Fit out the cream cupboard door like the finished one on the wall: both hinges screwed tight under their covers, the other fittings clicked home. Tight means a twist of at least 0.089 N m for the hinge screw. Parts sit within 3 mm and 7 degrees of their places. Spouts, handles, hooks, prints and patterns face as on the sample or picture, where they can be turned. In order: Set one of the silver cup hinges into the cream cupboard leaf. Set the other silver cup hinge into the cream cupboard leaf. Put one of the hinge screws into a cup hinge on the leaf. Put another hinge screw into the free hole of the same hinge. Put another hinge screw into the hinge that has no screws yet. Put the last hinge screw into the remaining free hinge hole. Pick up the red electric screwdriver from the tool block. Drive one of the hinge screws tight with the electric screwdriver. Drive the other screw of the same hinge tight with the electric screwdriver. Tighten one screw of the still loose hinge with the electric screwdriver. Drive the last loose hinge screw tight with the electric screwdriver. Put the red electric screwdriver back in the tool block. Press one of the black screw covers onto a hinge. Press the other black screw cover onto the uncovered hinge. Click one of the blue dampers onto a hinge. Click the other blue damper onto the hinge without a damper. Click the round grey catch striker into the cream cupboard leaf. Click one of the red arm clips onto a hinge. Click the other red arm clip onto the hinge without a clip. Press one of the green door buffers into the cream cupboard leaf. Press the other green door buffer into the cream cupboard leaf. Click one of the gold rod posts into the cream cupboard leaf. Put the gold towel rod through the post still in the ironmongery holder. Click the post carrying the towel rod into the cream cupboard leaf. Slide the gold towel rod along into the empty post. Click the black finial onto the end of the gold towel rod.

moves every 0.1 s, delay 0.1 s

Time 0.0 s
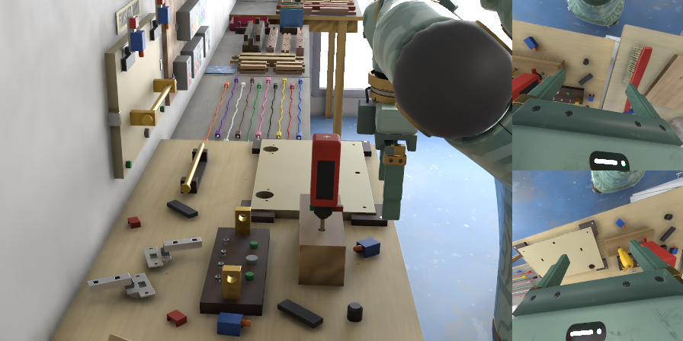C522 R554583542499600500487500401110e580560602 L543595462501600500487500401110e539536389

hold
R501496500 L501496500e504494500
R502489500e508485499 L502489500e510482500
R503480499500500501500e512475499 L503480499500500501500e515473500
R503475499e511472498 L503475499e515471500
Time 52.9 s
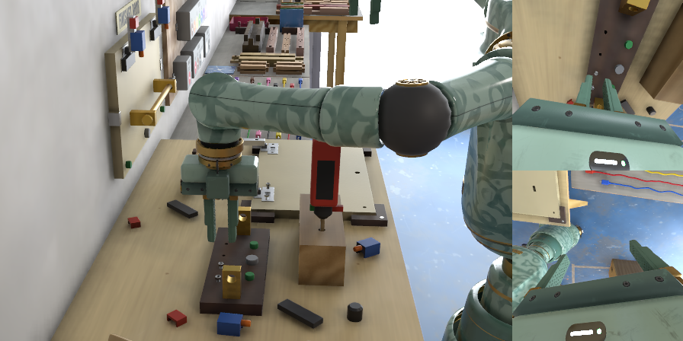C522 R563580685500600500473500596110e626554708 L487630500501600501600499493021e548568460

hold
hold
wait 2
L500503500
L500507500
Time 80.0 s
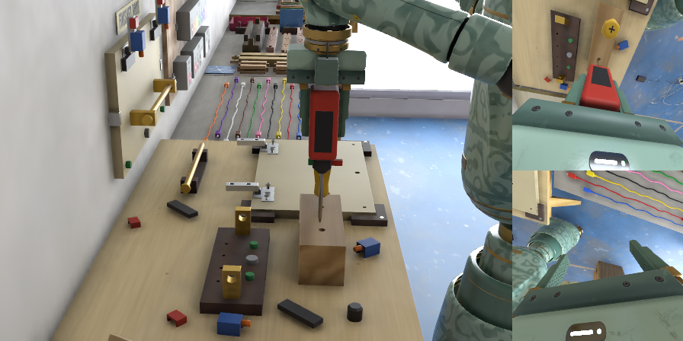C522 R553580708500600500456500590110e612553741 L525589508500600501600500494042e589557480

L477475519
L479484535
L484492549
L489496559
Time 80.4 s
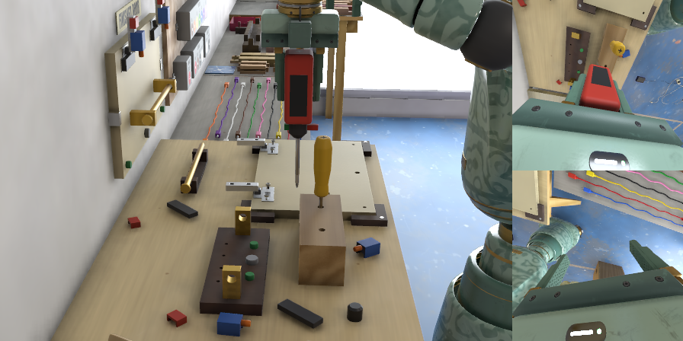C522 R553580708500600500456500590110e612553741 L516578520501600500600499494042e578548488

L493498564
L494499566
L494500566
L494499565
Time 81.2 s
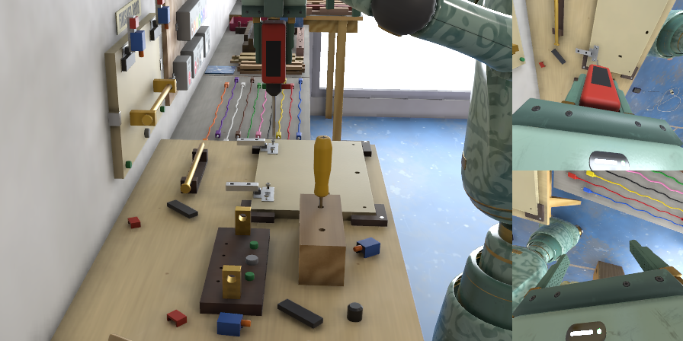C522 R553580708500600500456500590110e612553741 L509578576501600500600499494042e554543519

L494501565
L497505563
L500511562
L504519559
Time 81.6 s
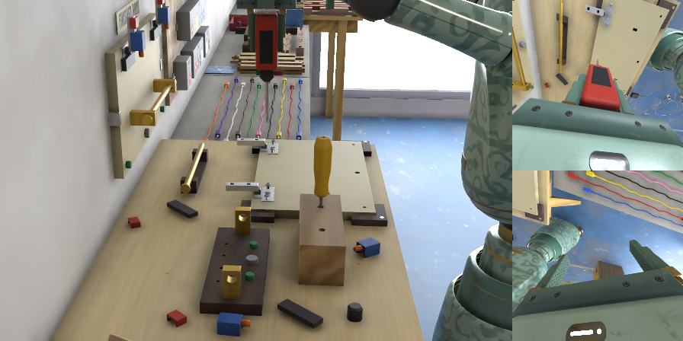C522 R553580708500600500456500590110e612553741 L506580604502600500600498494042e548542544

L508526557
L510530554501500501500
L510530550
L508526540
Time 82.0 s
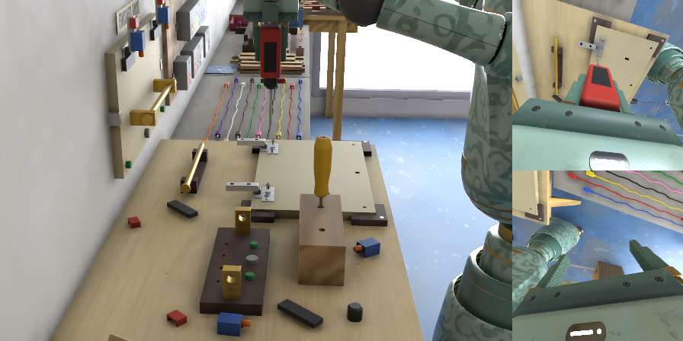C522 R553580708500600500456500590110e612553741 L510592628501600500600499494042e547548565

L505521528
L503513514
L501505505
L501500501
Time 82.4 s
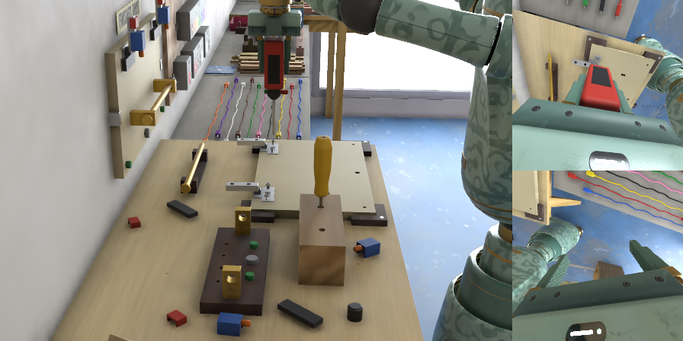C522 R553580708500600500456500590110e612553741 L511600639501600500600499494042e549554577

hold
L501499499
hold
hold
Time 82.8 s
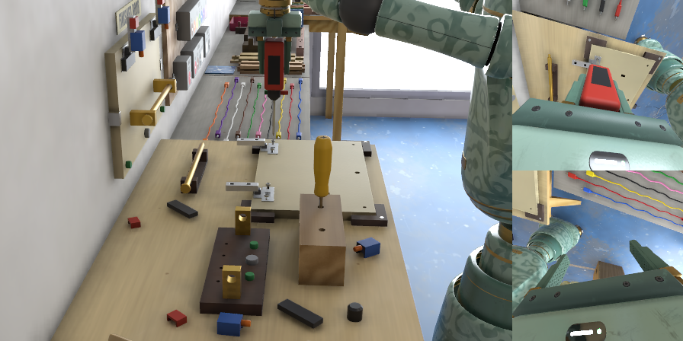C522 R553580708500600500456500590110e612554741 L511600639501600500600499494042e549555577

hold
L501500500
L500503500
L500505499e498508498
L500506499
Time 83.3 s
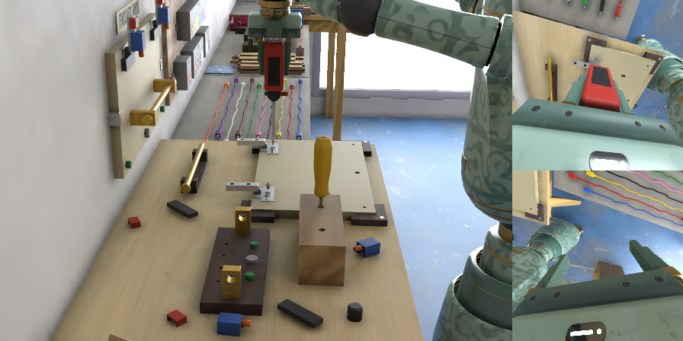C522 R553580708500600500456500590110e612554741 L511601639501600500600499494042e549555577

L501506499
L501504499
L500506499
L500508500
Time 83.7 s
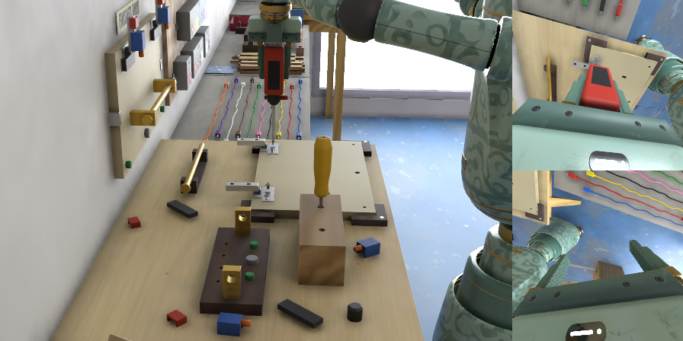C522 R554580708500600500456500590110e612554741 L511603639500600501600500494042e548558576

L500509500
hold
hold
hold
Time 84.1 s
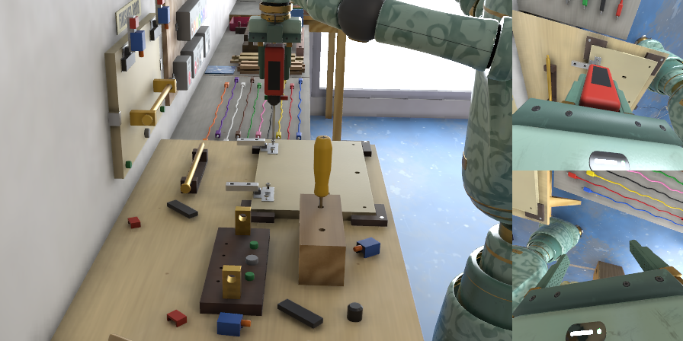C522 R554580708500600500456500590110e612554741 L511603639500600501600500494042e548558577

L500509499
hold
hold
hold
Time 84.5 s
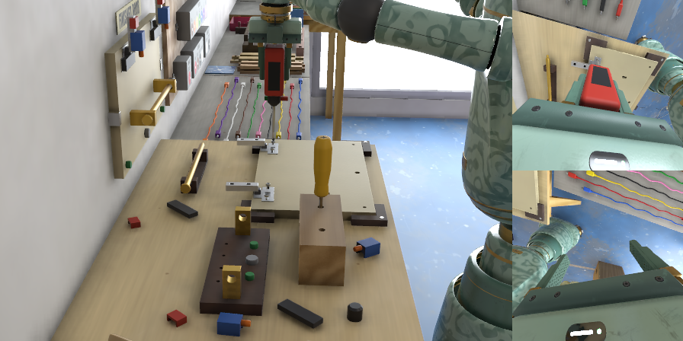C522 R554580708500600500456500590110e612554741 L512604639500600501600500494042e548558576

hold
L500508500
hold
hold
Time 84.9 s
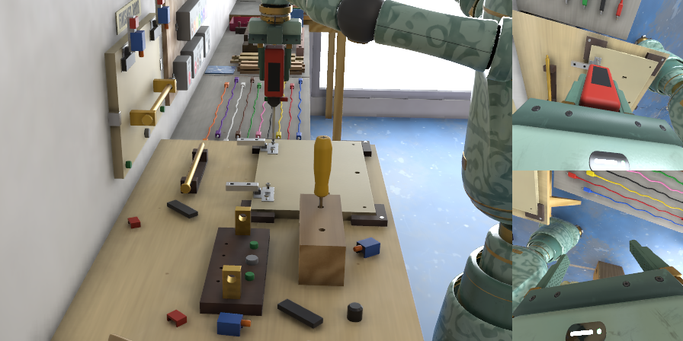C522 R554580708500600500456500590110e612554741 L511604639500600501600500494042e548558576

hold
hold
hold
L500506499
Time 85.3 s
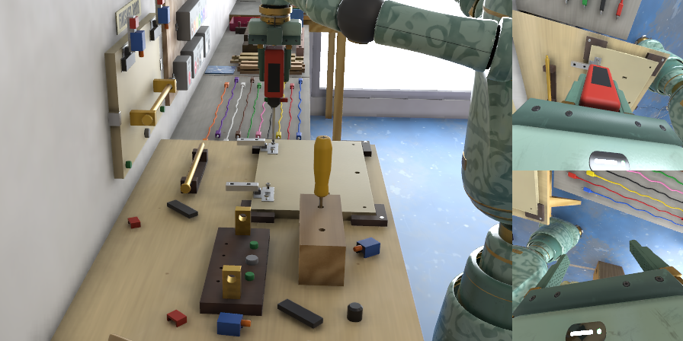C522 R554580708500600500456500590110e612554741 L511604639500600501600500494042e548559576

hold
hold
hold
hold
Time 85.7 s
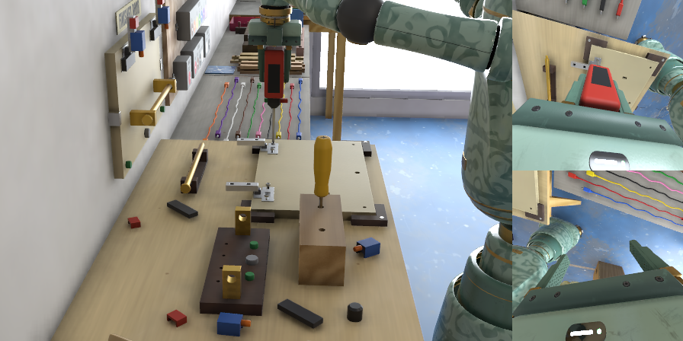C522 R554580708500600500456500590110e612554741 L511605639500600501600500494042e548559576

L500505500
hold
hold
hold
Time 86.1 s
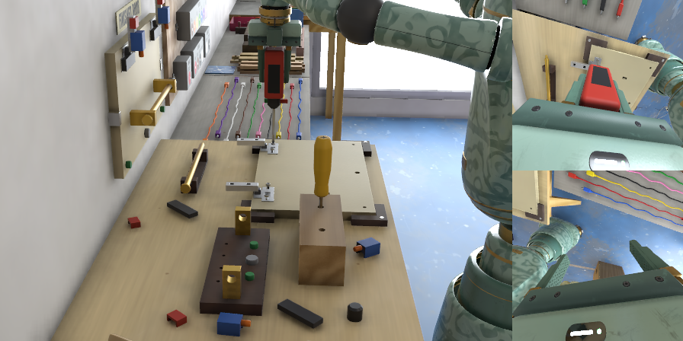C522 R554580708500600500456500590110e612554741 L511605639501600501600499494042e548559576

hold
hold
L500506499
hold
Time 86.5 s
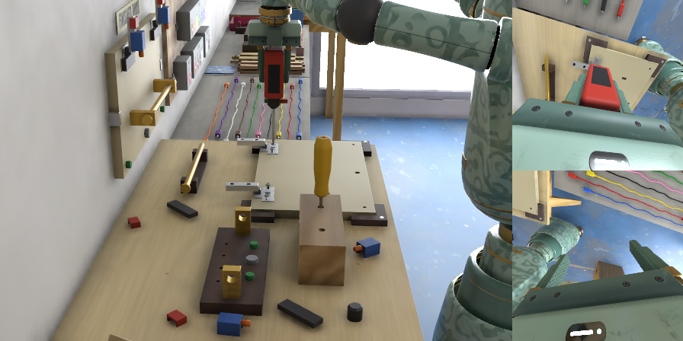C522 R554580708500600500456500590110e612554741 L511605639501600501600499496042e548559576

hold
hold
hold
hold
hold
L500507500
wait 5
L500508499
hold
hold
L500506500500501500500
L500505500500500500500
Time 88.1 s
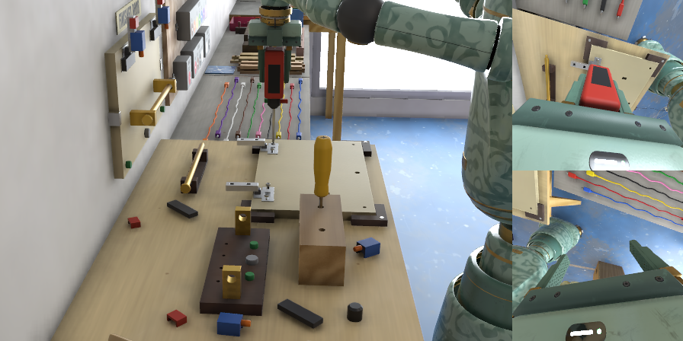C522 R554580708500600500456500590110e612554741 L511605639500600501600500495042e548559576

L500503500500498500500
L500501500500497500500
L500498500500497500500
L500495499500498500500
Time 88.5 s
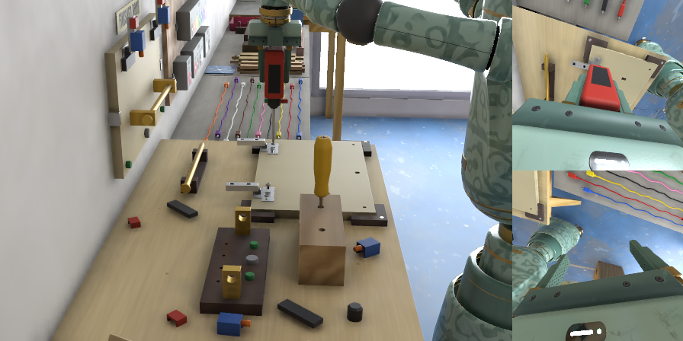C522 R553580708500600500456500590110e612554741 L511605639500600501600500498042e547559576

L500492499
L500489500
L501489500
L501490500
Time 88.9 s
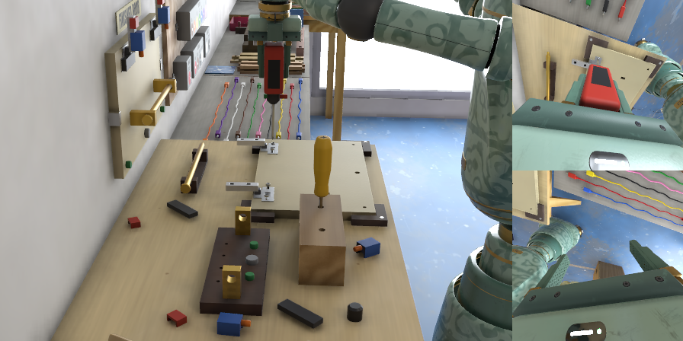C522 R553580708500600500456500590110e612554741 L511602639500600501600500500042e548557577

hold
L501497499
hold
hold
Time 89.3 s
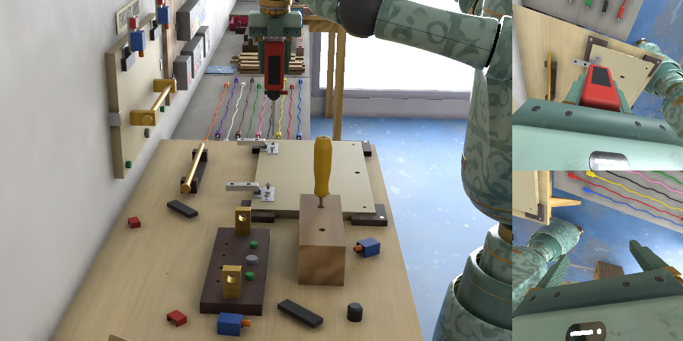C522 R553580708500600500456500590110e612554741 L511600639500600501600500499042e548556577

L500498497
L500497493
L500496483500502500500
L499496475500504500500
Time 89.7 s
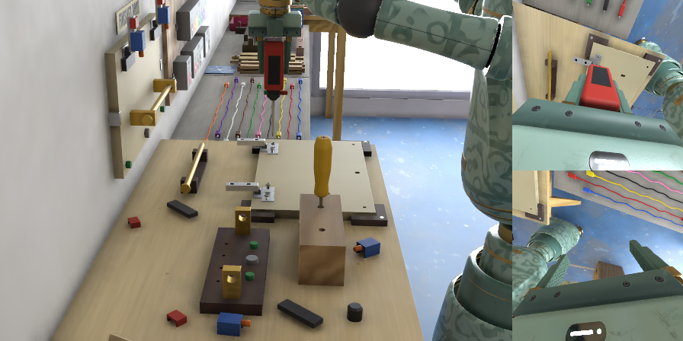C522 R553580708500600500456500590110e612554741 L511600637500600501600500499042e548556575

L499498474500504499500
L500500479500503499500
L500501488
L500501496
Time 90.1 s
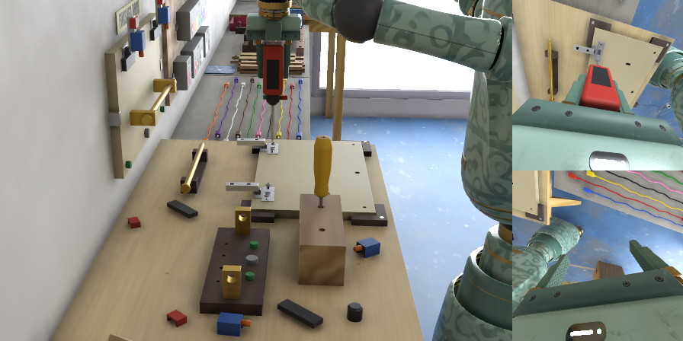C522 R553580708500600500456500590110e612554741 L510599627501600501600499494042e545555564

L501500499
hold
hold
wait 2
L501501500
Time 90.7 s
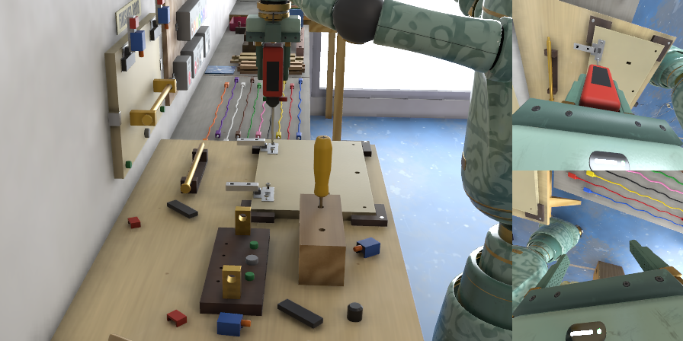C522 R553580708500600500456500590110e612554741 L510600626501600501600499494042e545555562

L501503499
L501505498
L501506498
L501506499
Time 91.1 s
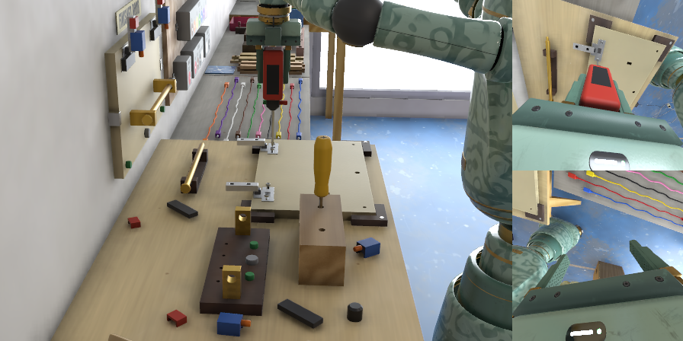C522 R553580708500600500456500590110e612554741 L510602626501600501600499494042e544557562

L501505500
L501506500
L501508500
L500509500
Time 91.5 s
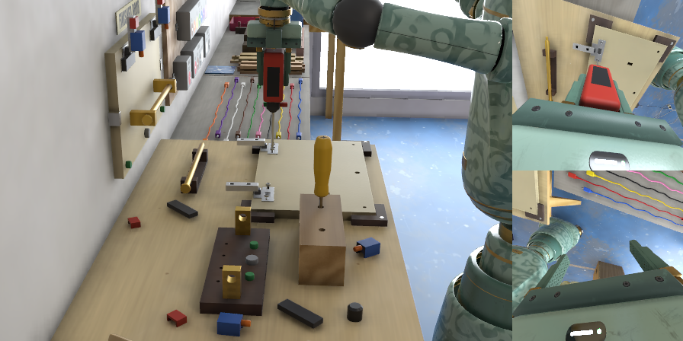C522 R554580708500600500456500590110e612554741 L511603626500600501600500494042e544557561

hold
hold
L500509499
hold
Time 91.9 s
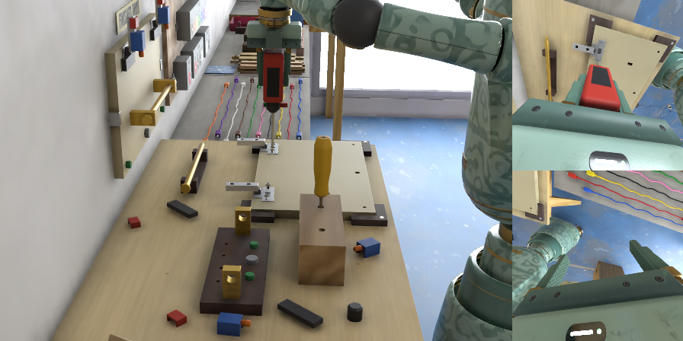C522 R554580708500600500456500590110e612554741 L511603626500600501600500494042e544558562

hold
hold
L500508500
hold
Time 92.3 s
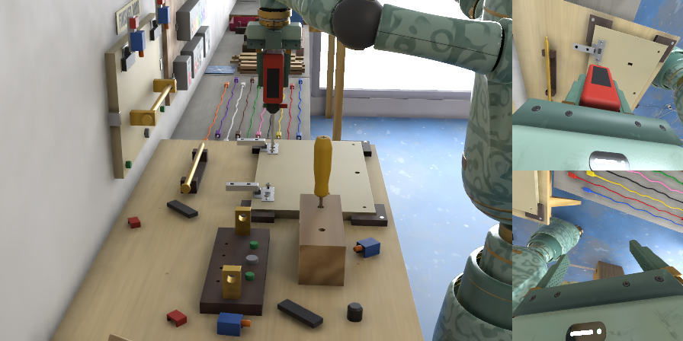C522 R554580708500600500456500590110e612554741 L511604626500600501600500494042e544558561

hold
L501507500
L501507500
hold
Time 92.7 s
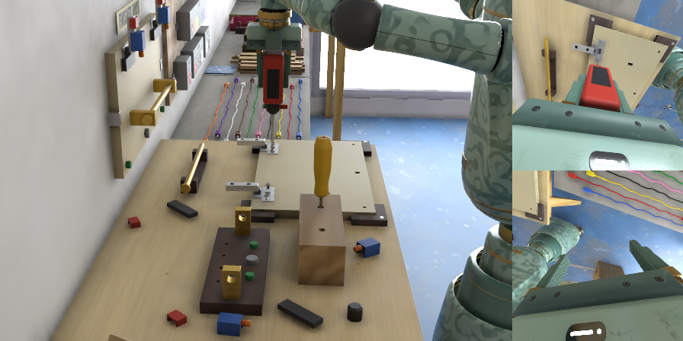C522 R554580708500600500456500590110e612554741 L511604626500600501600500494042e544558561

hold
hold
L500506499
hold
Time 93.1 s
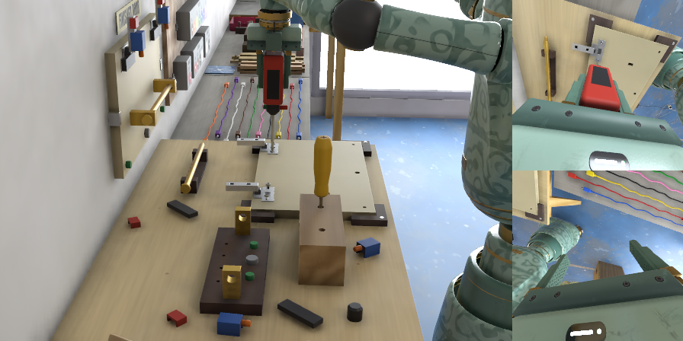C522 R554580708500600500456500590110e612554741 L511604626500600501600500494042e544558561

L500506500
hold
hold
hold
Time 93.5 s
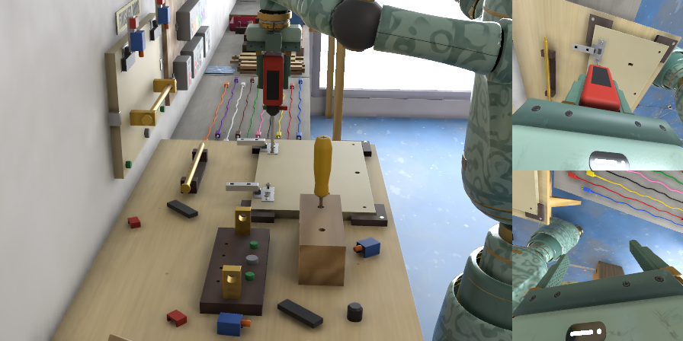C522 R554580708500600500456500590110e612554741 L510605626500600501600500494042e544558561

L501505499
hold
hold
hold
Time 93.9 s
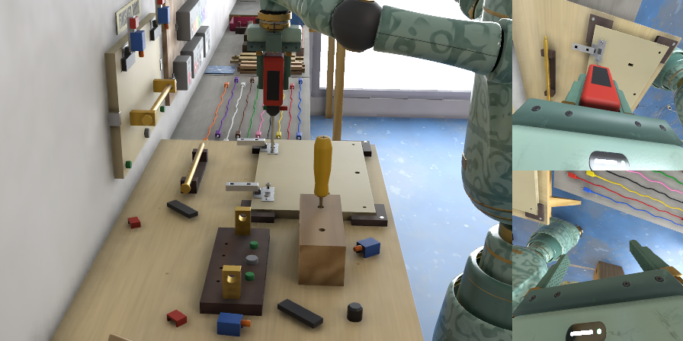C522 R554580708500600500456500590110e612554741 L511605626500600501600500495042e544559561

hold
L500506500
hold
hold
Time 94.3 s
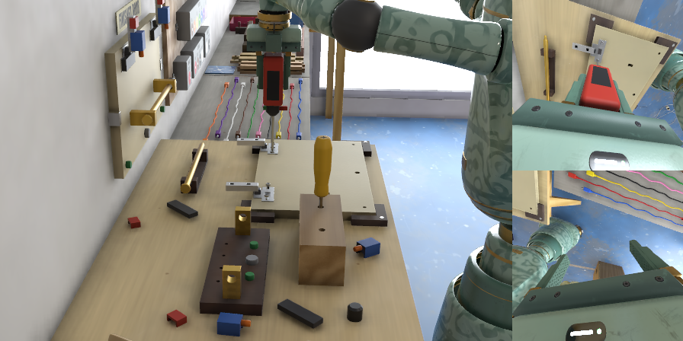C522 R554580708500600500456500590110e612554741 L510605626501600501600500496042e544559561

hold
hold
hold
L501507500
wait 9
L500505500499500500500
L500503500500498499500
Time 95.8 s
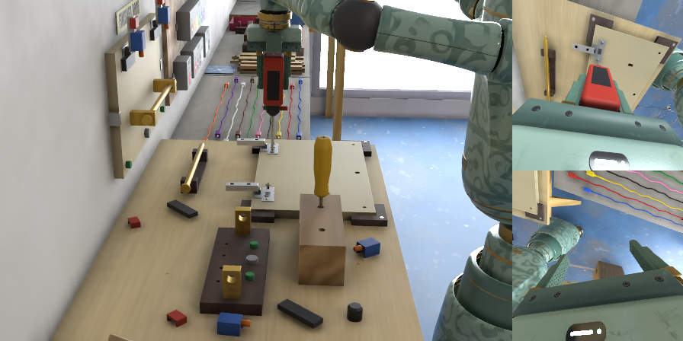C522 R554580708500600500456500590110e612554741 L511605626500600501600500495042e544559561

L500500499500497499500
L501498499500497500500
L501495500
L501491500499499500500
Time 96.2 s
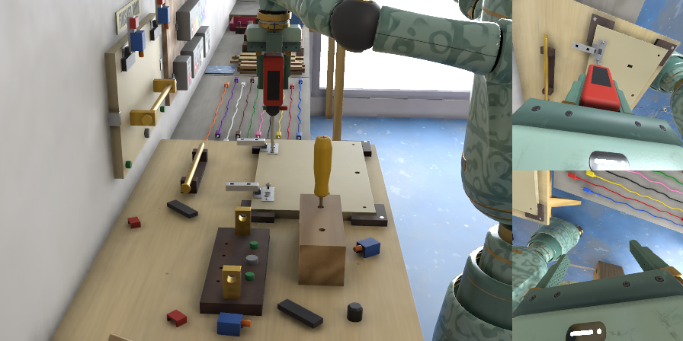C522 R553580708500600500456500590110e612554741 L510605626501600501600499499042e544559561

L501489500
L501489500
L501491499
L500494499
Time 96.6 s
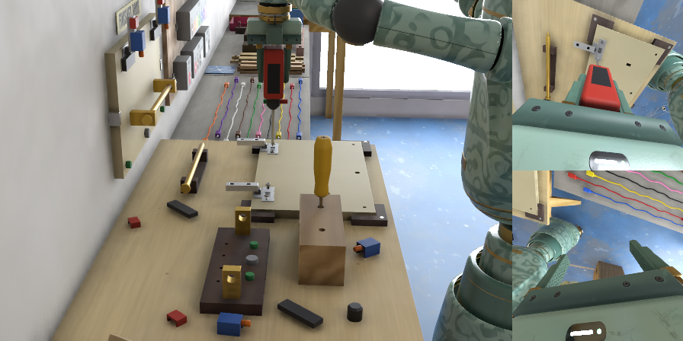C522 R553580708500600500456500590110e612554741 L511601626501600500600499500042e544556562

hold
L501498500
hold
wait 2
L500499497
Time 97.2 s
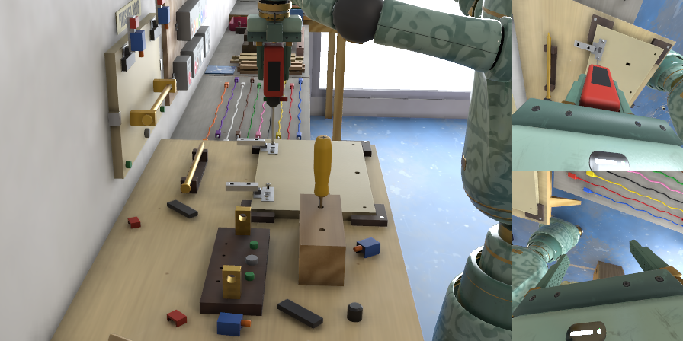C522 R553580708500600500456500590110e612554741 L511600626501600500600499500042e545555562

L500499492
L499498481501501500500
L498497469e496503470
L498496456500501500500
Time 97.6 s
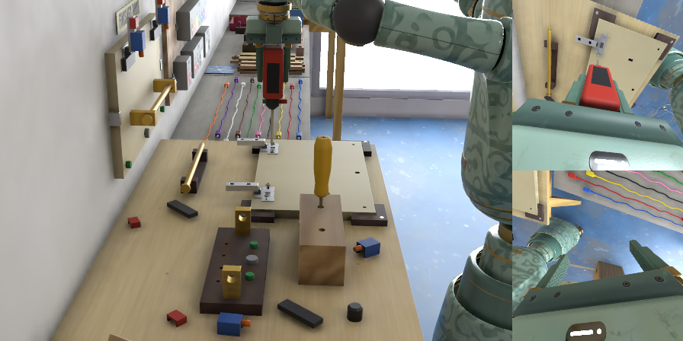C522 R553580708500600500456500590110e612554741 L510600622500600501600500499042e544555557

L497496449499502500500
L497496446499502499500
L497495446500502499500
L497496447500502500500
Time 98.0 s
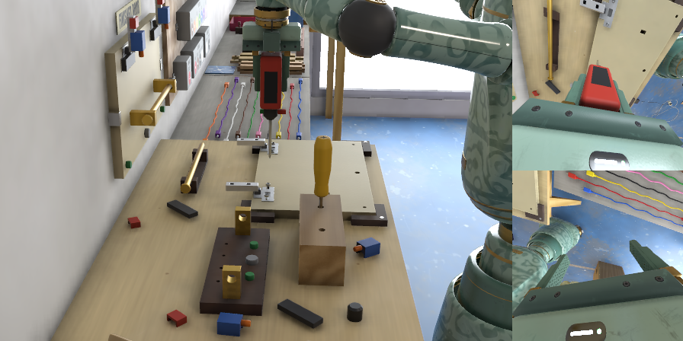C522 R553580708500600500456500590110e612554741 L508599598500600501600500497042e544555538

L497498451
L498500462499501500500
L499502474
L500503486500501500500
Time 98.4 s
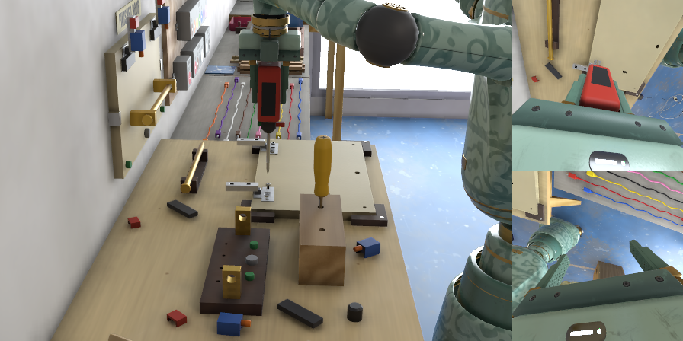C522 R553580708500600500456500590110e612554741 L507599580500600501600500495042e549555521

L500502495
hold
hold
hold
hold
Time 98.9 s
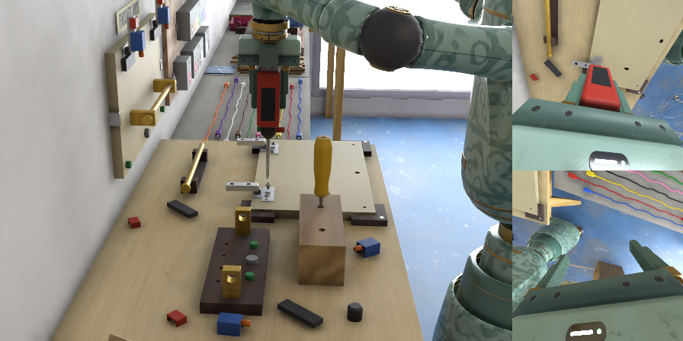C522 R553580708500600500456500590110e612554741 L507600577500600501600500494042e550556518

hold
L501500499
L501503499
L501505499500500499500
L501506500
L501506500
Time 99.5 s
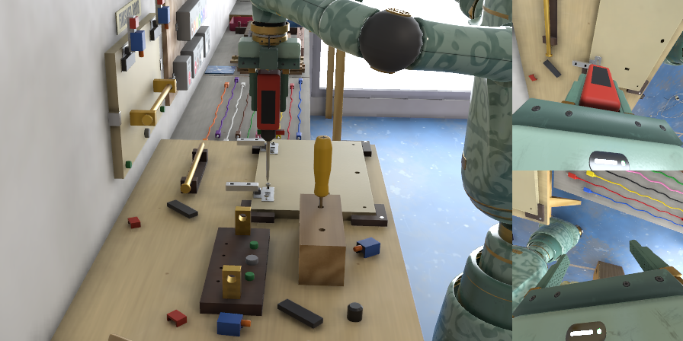C522 R553580708500600500456500590110e612554741 L507602576501600501600499494042e550557518

L500505500
L500506499
L500508499
L500509499
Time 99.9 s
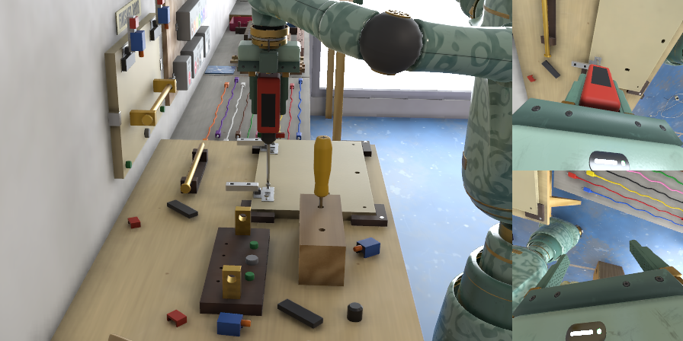C522 R554580708500600500456500590110e612553741 L507603577501600501600499494042e550558518

hold
hold
L500509500
hold
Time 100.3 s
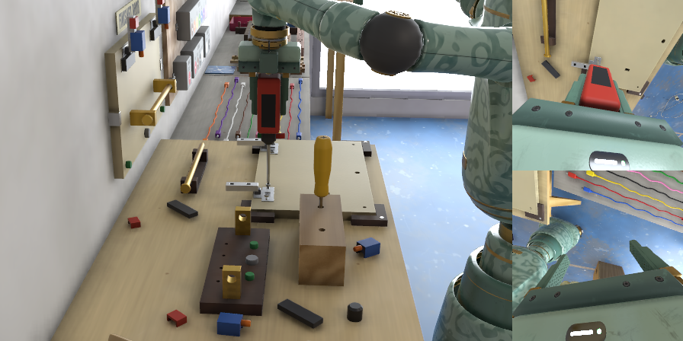C522 R554580708500600500456500590110e612554741 L507603577501600501600500494042e550558518

hold
L500508499
L500508499
hold
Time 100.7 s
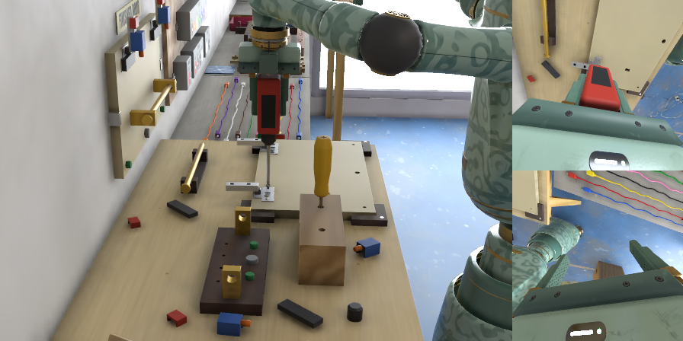C522 R554580708500600500456500590110e612554741 L507603577501600501600500494042e550558518

hold
hold
L500507499
hold
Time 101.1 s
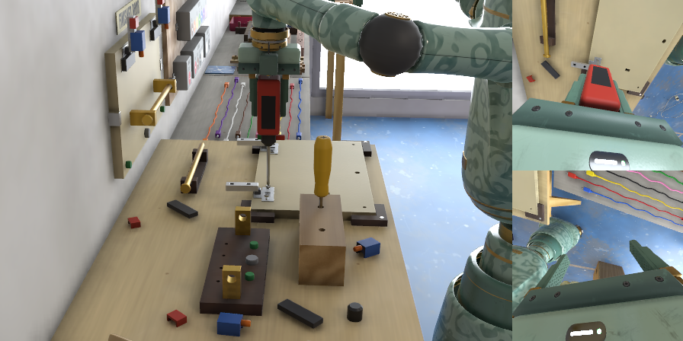C522 R554580708500600500456500590110e612554741 L507604577501600501600499494042e550558518

hold
hold
L500506500
hold
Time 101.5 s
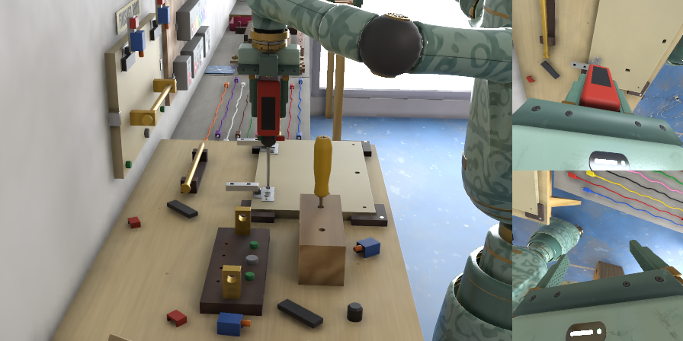C522 R554580708500600500456500590110e612554741 L507604577501600501600499494042e550558518

hold
hold
L500505499
hold
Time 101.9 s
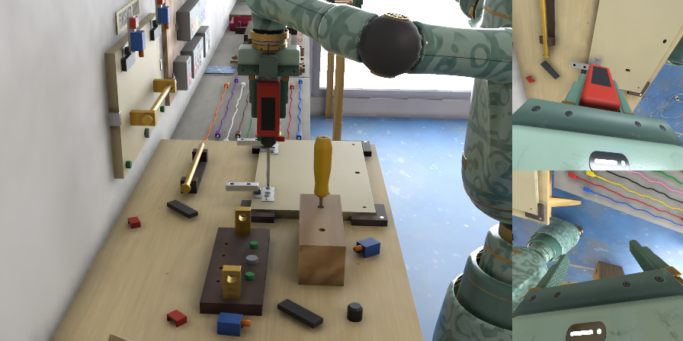C522 R554580708500600500456500590110e612554741 L507605577501600501600499494042e550558518

hold
L500505500
hold
Le499506500
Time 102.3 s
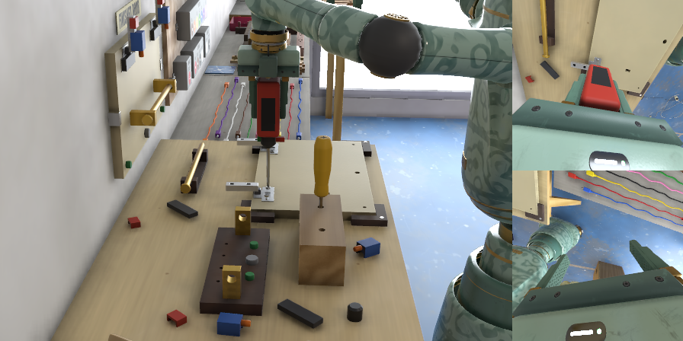C522 R554580708500600500456500590110e612553741 L507605577501600501600499494042e550559518

hold
hold
hold
L501506499
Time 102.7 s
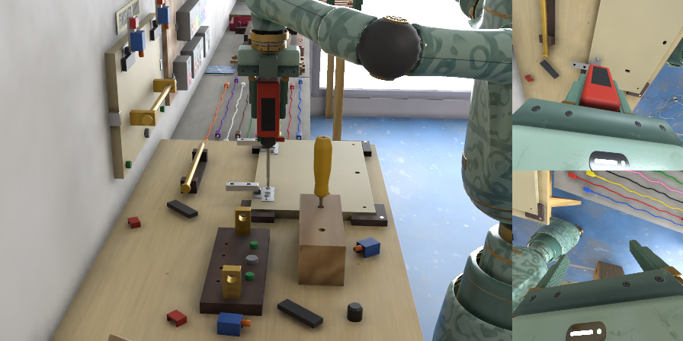C522 R554580708500600500456500590110e612554741 L507605577501600501600499496042e550559518

hold
hold
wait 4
L500507499
hold
